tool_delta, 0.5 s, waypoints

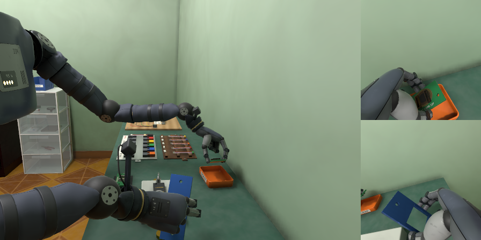R 6 345 519, 17 60 78, 98 0 -21, 51, tips 16 13 124, 24 78 126, 6 78 125, -10 42 56, -22 41 51. L 150 366 867, 10 88 -46, -98 0 -21, 43, tips 15 -16 124, 24 -74 126, 6 -74 125, -10 -43 56, -22 -41 51. Base. Camera 446, 1 24 97, 100 -4 0

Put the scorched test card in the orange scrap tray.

R500500500500500500485t502523496i499489499m500489497r500499501l501500501 L486501528501498500485t501482497i499509499m500508498r500500500l500500500 B500500500
